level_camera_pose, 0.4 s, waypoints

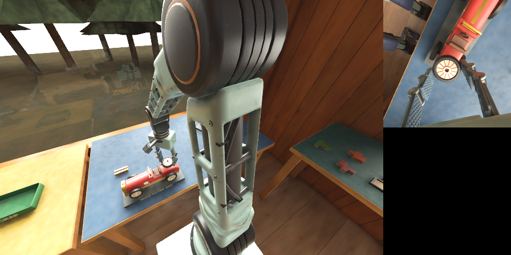R -119 532 375, 0 100 1, -95 0 30, 61. Base. Camera 677, 0 65 76, 100 0 0
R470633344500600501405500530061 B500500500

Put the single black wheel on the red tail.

R470639344500600501405500530051 B499500500
